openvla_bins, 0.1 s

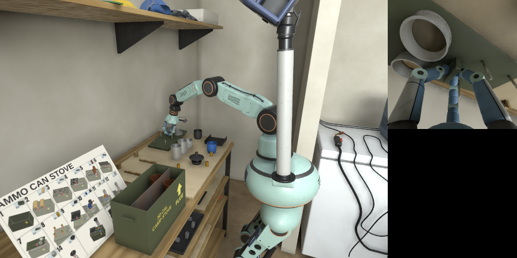R -170 32 1673, -23 88 42, -38 32 -87, 5, tips 0 -15 145, 3 6 146, -6 7 143. Base. Camera 659, 0 -94 -34

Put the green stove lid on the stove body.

132 113 117 128 128 128 48 128 128 128 126 129 125 128 128 128 128 128 128
